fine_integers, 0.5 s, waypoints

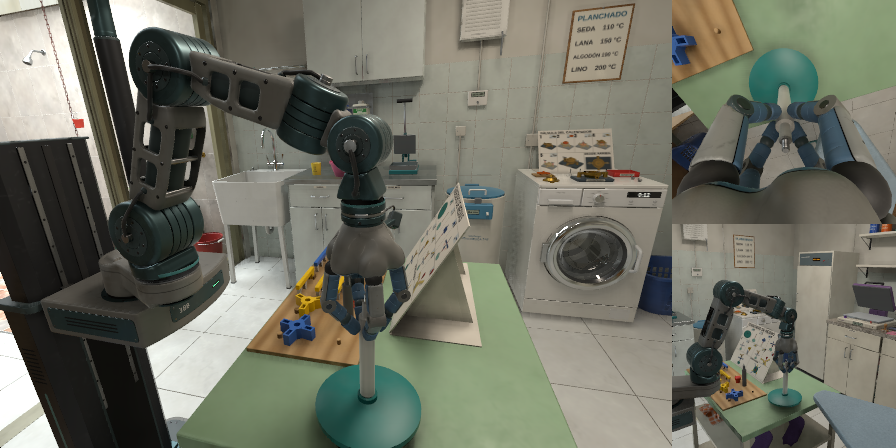R 586 -99 178, 0 0 -100, 44 -90 0, 17, tips 0 -18 155, 19 0 157, 0 19 156, -17 0 155. Base. Camera 676 -520 471, -28 91 -30, 96 28 -5
58634,-9906,17775,30591,7083,-16,1739,0,-1785,15531,1933,0,15676,0,1853,15585,-1697,0,15528,0,0,0

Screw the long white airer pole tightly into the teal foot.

55311,-10650,17175,30657,7164,-70,233,0,105,14436,-1267,0,13473,100,-1127,13590,1101,0,13621,25,-1,7
